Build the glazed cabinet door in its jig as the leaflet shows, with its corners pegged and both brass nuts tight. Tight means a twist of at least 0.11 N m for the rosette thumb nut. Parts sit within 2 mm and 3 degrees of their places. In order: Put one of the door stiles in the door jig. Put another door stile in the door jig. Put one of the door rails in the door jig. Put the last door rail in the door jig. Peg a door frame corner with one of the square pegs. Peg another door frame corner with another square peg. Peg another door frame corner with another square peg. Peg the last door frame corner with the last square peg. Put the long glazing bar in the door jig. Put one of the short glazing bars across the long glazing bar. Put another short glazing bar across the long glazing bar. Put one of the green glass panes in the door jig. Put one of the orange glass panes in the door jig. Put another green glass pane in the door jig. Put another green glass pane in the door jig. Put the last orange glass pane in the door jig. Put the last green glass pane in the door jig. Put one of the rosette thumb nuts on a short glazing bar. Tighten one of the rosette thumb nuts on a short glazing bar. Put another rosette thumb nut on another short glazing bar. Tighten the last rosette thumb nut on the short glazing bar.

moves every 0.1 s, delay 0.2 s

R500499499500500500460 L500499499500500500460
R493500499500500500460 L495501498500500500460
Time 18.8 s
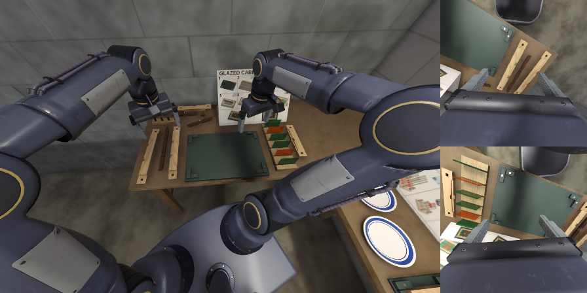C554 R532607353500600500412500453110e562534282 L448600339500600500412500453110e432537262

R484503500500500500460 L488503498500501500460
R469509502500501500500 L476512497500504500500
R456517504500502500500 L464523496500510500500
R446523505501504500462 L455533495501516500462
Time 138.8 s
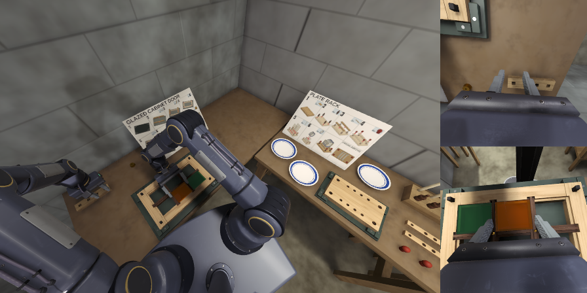C554 R448684316542580457429499429091e475581326 L359677308500600500429500429039e394559269

R506485504500500501507
R516486511501500502500
R526489522504502510500
R534491532508506522500
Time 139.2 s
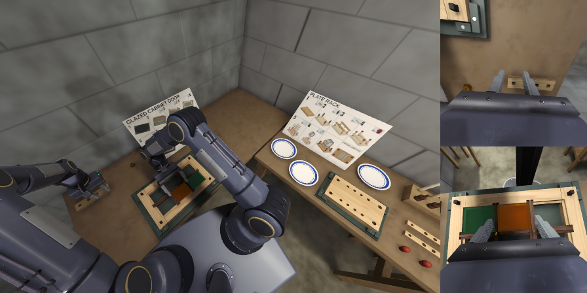C554 R450679318541581458430499429091e479575327 L359677308500600500429500429039e394559269

R536493535512507531500
R532494533515505535500
R529494532518503535500
R527494531521501532500
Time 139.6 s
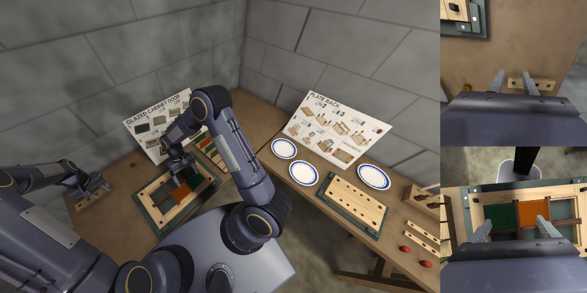C554 R462676330508594467428483433098e507557332 L359677308500600500429500429039e394559269

R529494534525501530500
R530494535529501526500
R531494536532503522500
R531494536534506519500
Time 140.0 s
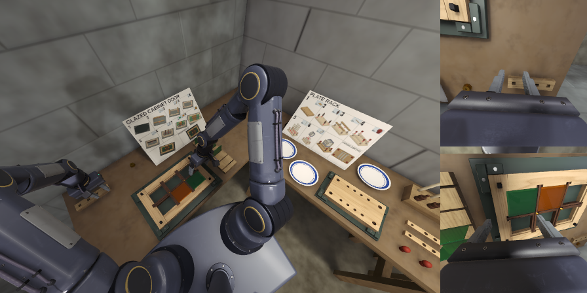C554 R474674344464593498437474427098e535551333 L359677308500600500429500429039e394559269

R533495537533509517500
R539499539531510515500
R537505535524509512500
R528513524514506507500
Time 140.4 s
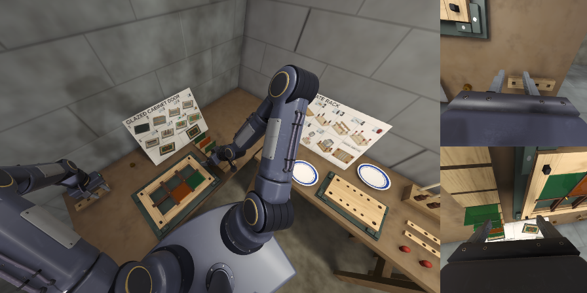C554 R488672360444571542435493425098e550559339 L359677308500600500429500429039e394559269

R515515512506503503500
R506509504
hold
hold
